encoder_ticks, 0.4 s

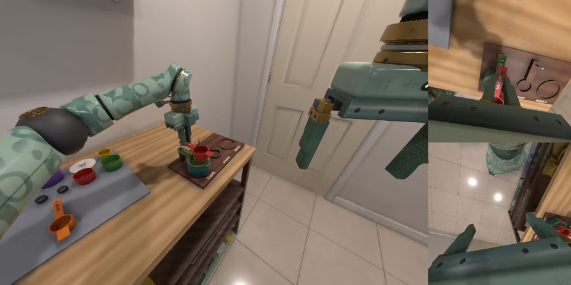R joints 145 39 -90 112 -95 127 -148, 384 -150 278, 0 0 -100, 0 100 0, 110. L joints 111 25 -84 66 -132 126 60, 630 185 124, 0 0 -100, 89 -45 0, 17. Torso joints 219. Base. Camera 208 13 411, 82 13 -55, 15 -99 0
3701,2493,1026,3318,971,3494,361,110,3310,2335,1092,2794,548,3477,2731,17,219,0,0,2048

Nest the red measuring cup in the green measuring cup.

3701,2493,1026,3318,972,3494,361,110,3304,2344,1087,2776,549,3465,2710,0,219,0,0,2048
